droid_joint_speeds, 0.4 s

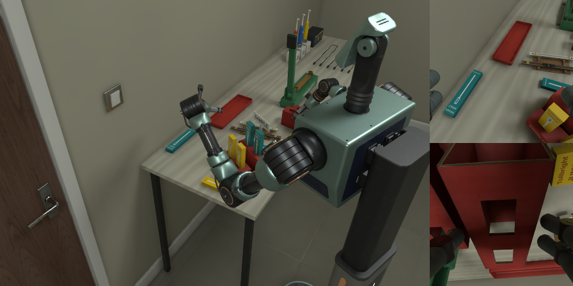R joints 16 40 78 49 -69 -111, 595 -481 85, 49 10 -87, -21 98 0, 75, tips 0 -47 146, 12 47 147, -12 45 147. L joints 32 -1 105 36 -90 55, 642 88 323, 58 -60 -54, -75 -66 -7, 122, tips 0 70 145, 12 -69 147, -12 -69 147. Torso joints 801. Base. Camera -392 837 1130, 62 -49 -61, -62 -79 0

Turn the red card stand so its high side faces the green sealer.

[-0.01, -0.03, -0.04, -0.01, 0.04, -0.03, 0.48, 0.000, 0.005, 0.000, 0.000, -0.013, 0.000, 0.000, -0.014, 0.000, 0.00, 0.00, 0.00, 0.00, 0.00, 0.00, 0.03, 0.000, 0.000, 0.000, 0.000, 0.000, 0.000, 0.000, 0.000, 0.000, 0.000, 0.000, 0.000, 0.000]
